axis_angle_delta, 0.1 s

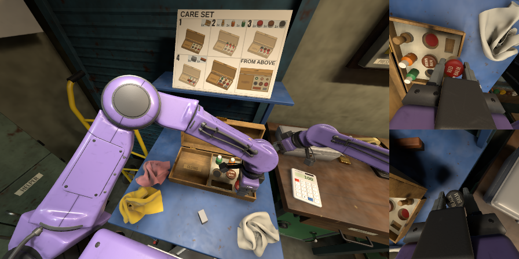R 622 -241 909, 37 35 -86, 69 -72 0, 44. L 381 -93 905, 0 0 -100, -100 -3 0, 43. Base. Camera 129 22 1412, 70 20 -69, 27 -96 0

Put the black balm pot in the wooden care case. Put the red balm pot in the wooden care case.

right position: -0.2 -0.1 0.1; rotation: -0.33 0.91 0.25 0.2; gripper: 3.7
left position: 4.5 -1.6 -0.7; rotation: -0.45 -0.89 0.07 0.4; gripper: 3.7
base: 0.0 0.0 0.0
